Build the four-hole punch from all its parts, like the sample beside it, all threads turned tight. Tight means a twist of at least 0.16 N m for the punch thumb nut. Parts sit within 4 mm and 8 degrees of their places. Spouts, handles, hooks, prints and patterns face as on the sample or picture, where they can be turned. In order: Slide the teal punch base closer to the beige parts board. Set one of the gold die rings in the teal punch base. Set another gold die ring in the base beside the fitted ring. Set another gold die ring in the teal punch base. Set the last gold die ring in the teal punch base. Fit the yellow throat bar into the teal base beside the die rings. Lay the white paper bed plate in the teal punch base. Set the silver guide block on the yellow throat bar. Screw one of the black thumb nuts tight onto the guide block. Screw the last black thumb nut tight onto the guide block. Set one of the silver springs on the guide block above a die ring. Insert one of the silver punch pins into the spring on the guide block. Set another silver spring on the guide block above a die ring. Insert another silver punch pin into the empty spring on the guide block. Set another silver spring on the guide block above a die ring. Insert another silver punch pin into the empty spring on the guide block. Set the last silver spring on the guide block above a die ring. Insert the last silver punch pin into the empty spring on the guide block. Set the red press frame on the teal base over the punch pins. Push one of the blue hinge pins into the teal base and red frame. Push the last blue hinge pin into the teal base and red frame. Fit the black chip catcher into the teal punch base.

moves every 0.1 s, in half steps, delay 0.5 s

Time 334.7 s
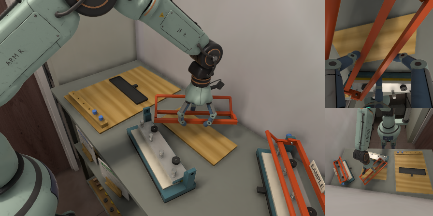C539 R529631395499600499501499400078t500444647i536521646m462522646e463521365

R495476494500464502500
R491482493502464502500
R487488489502464500500i490484496
R482492486502462500500
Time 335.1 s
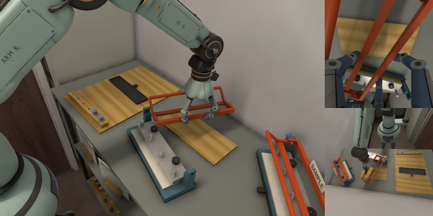C539 R529626394500600499529499404078t500444647i536521646m462522646e461518364

R482494484502462500500
R480496484500464500500
R478498484500464502500
R478498484500462502500
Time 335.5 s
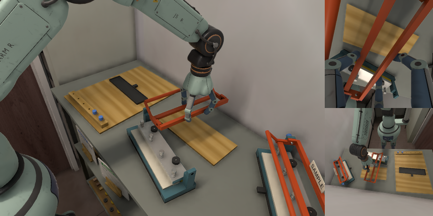C539 R527621393499600499554500416078t500444647i537521646m462522646e459515363

R480498484500464500500
R480498484502464500500
R480498482502464502500
R480498482500464502500
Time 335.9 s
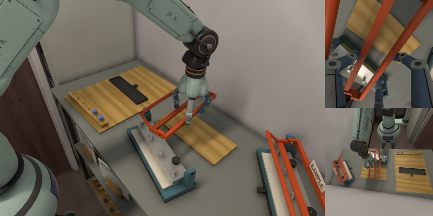C539 R523621390500600500576500435078t500444647i537520646m462522646e456511361

R480496484500464500500
R480498484500462500500
R480498484500464502500
R480498482500464502500
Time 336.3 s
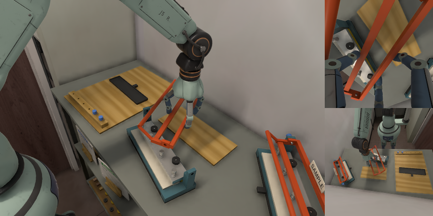C539 R518621386500600500591500459078t500444647i537520646m462522646e453508359

R480498482500464500500
R478496484500462500500
R478496484500462502500
R480498484500464502500
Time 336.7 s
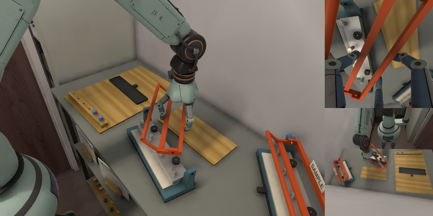C539 R514621382500600500599500486078t500444647i537520646m462522646e450505357

R482498484500466500500
R484498485500472500500
R487498489500476500500
R491498493498484502500
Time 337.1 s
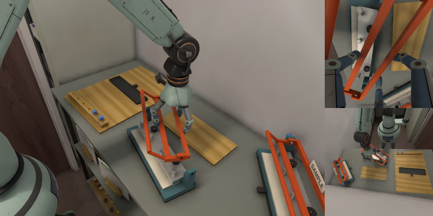C539 R510621379500600501599499515078t500444647i537520646m462522646e447502355

R496498496498492502500
hold
R500498500500498500500
hold
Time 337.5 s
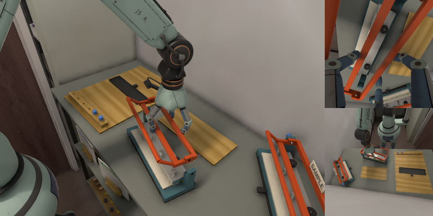C539 R506621375501600501592499538078t500444647i537520646m462522646e444500353

hold
hold
hold
R500504500
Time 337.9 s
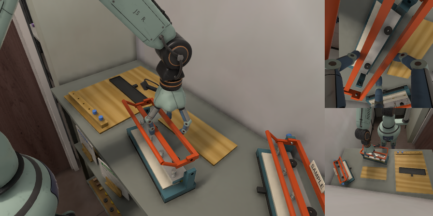C539 R505621375500600500590499544078t500444647i537520646m462522646e443499353

R500512500500502500500
R500522500
R500530500498502502500
R500526500
R500514500
R500506500
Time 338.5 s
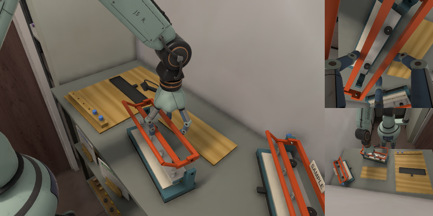C539 R505622375501600501590499544078t500444647i537520646m462522646e444500353

R500502500
R500500500
hold
hold
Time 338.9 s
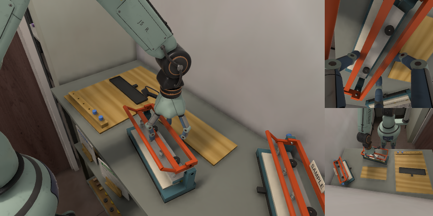C539 R505628375500600500590500543078t500444647i537520646m462522646e447502354

hold
R500500498
R500504500
R500508500
R500512500
R500512500
R500510500
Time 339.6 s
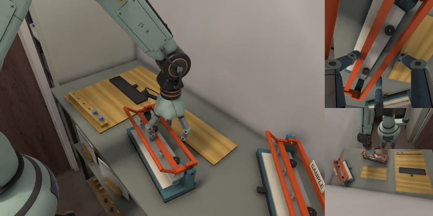C539 R505629375500600500590500543078t500444647i537520646m462522646e448503355

R500506500
R500502500
hold
hold
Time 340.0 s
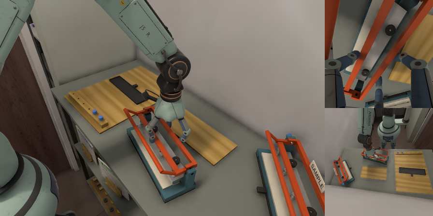C539 R505631375500600500590500543078t500444647i537520646m462522646e449504355

R500500500500500500500t500517499i492489498m508488498
Rt500506500i497496500m503496500
R500500500500500500500t500499500i501501500m499501500
Rt500497500i503501500m497501500
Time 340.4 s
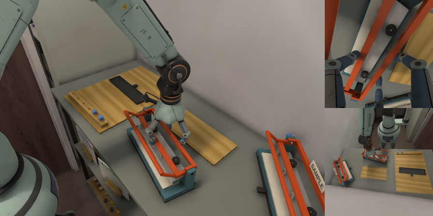C539 R505633375500600500590500543078t500444647i537520646m462522646e450505355

Rt500496500i505502500m495502500
Rt500488500i519511500m483509500
Ri517510500
Rt500496500i512507500m489506500
Rt500505500i503502500m497502500
Rt500507500
Ri499500500
hold
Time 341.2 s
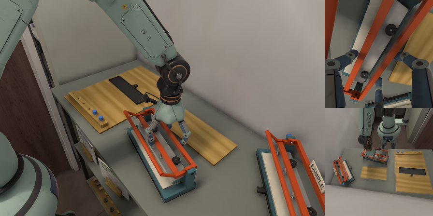C539 R506633375501600500590499543092t500437647i543524647m456525647e450505355

hold
R500498500
R500494500t500505500i496498500m504497500
R498484500t500511500i490495500m510494500
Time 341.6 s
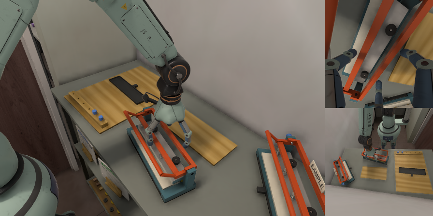C539 R506633375500600500590499543109t500437647i554531647m446531647e450505355

R496470502i490495500
R490452505498502496500t500508500i490494500m510495500
R481436510495504494500t500505500i490494500m510494500
R468428519493504495500t500504500i490494500m510494500
R456430527491504493500t500505500i490494500m510494500
R443446534491504491500t500511500i489494500m511494500
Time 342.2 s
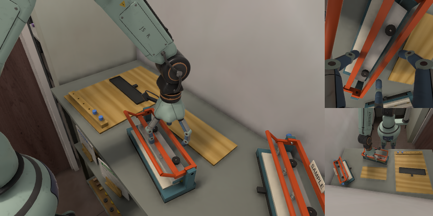C539 R505630375500600500590500543095t500444647i548528647m452528647e449504355

R432462541491506491500t500512500i489494500m511494500
R422480546491506491500t500512500i489493500m511494500
R415494551491506491500t500512500i495497500m505497500
R409500553491506491500t500512500i495497500m505497500
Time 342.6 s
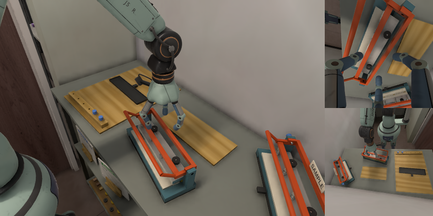C539 R500616378505600496591497541073t500451647i537521647m463521647e439497353

R411502553491506493500t500502499i495497498m505497498
R413508551491506493500t500502499i493496498m508496498
R415516551491506491500t500502499i498499499m502499499
R422534546493506491500t500506499i497499499m503499499
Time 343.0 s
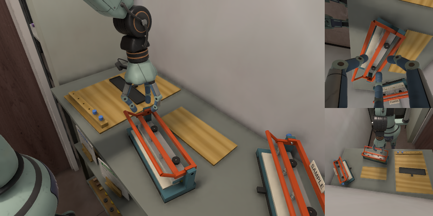C539 R485609387512599489592492537046t500465647i525514647m475515647e425491353

R430552541493506491500
R439566536493506491500t500502501i502501501m498501501
R443578534493504491500t500500501i499499500m501499500
R447580531493504491500t500500501i503501501m497501501
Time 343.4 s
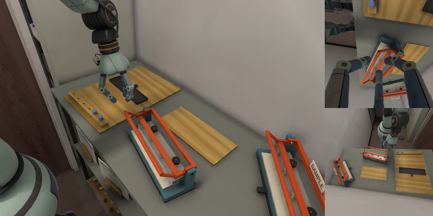C539 R465610398519596481593488534032t500471646i519511646m481511646e418490357

R451574529493504491500i502501501
R458560524495504492500m498501501
R470544519498504496500
R483528510500502498500
